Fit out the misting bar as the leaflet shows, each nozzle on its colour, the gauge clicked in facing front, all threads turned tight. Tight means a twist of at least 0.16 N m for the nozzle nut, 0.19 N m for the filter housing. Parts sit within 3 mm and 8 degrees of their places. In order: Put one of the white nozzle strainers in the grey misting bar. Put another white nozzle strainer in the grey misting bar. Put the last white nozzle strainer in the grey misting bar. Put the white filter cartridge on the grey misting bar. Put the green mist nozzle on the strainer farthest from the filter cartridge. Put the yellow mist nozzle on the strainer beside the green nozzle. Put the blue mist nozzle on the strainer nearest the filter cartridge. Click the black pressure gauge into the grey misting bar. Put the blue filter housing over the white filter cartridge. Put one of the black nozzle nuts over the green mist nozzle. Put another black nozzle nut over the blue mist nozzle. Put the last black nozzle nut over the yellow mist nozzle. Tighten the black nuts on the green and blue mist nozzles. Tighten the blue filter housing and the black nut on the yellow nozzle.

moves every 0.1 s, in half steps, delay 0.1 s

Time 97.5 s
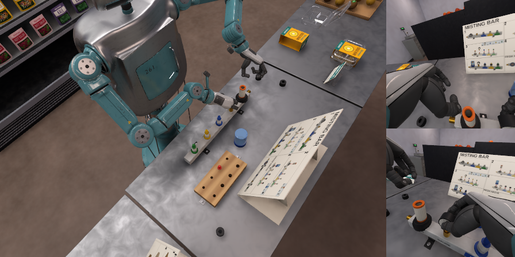C558 R519739427537581546580497441013t517533624i521561625m504561624e427708370 L544722447494590456401501514015t517474606i517432608m507456574e524671544

R500504500
R500500500
R500496500
hold
R500496500
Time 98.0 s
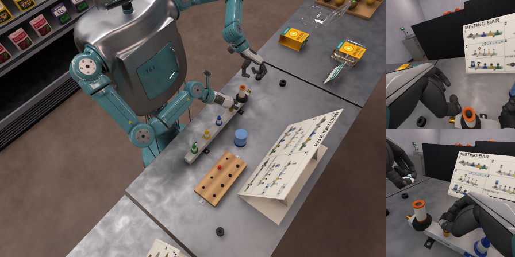C558 R519739427536581546580498440013t517533624i521561625m504561625e428708371 L545723447494590456401501514015t517474606i517432608m507456574e524671544

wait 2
Rt503526489i499483493m500491496
Rt501500500i500499500m500499500
Rt500499500i500501500m500501500
Rt500499500i500502500m500502500
Rt500499499m500502499
Ri500502500m500502500
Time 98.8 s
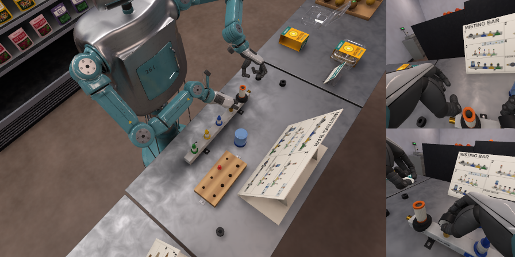C558 R519738427536581546580498440018t516530624i521564625m504563625e428708371 L545722447494590456401501514015t517474606i517432608m507456574e524671544

Rt500491500i500508500m500508500
Ri500509500
Rt499494501i500506500
Rt499499500i500501500m500501500
R497494495t499495500i500504500m500506500 L500486500498496500500
